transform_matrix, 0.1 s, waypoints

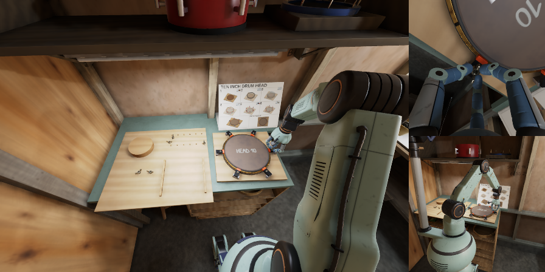R 465 -232 65, 0 0 -100, 99 11 0, 12, tips 0 -17 146, 12 7 145, -10 7 144. Base. Head -5 50. Camera 49 204 707, 64 -6 -77, -9 -100 0
matrix: -0.113 0.994 -0.004 0.465 0.994 0.113 0.000 -0.232 0.000 -0.004 -1.000 0.065; gripper: 0.012; thumb: 0.000 -0.017 0.146; index: 0.012 0.007 0.145; middle: -0.010 0.007 0.144
base: 0.000 0.000 0.000
head: -0.088 0.872

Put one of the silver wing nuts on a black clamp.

matrix: 0.180 0.984 -0.005 0.467 0.984 -0.180 0.001 -0.235 0.000 -0.005 -1.000 0.066; gripper: 0.000; thumb: 0.000 -0.011 0.144; index: 0.009 0.006 0.144; middle: -0.011 0.001 0.143
head: -0.086 0.872
